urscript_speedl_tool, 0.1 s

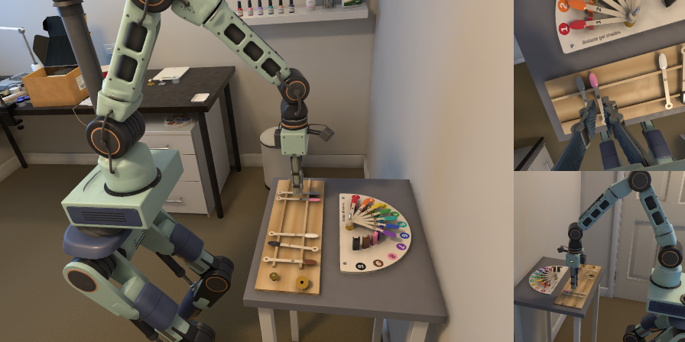R 54 586 823, 0 100 0, -18 0 -98, 14. Base. Camera 648, -5 54 84, 100 10 0

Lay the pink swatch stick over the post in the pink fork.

speedl(in_tool([-0.004, -0.005, 0.033, 0.00, -0.01, -0.03]), a=5)
rq_move(229)
set_base([0.000, 0.000, 0.00])
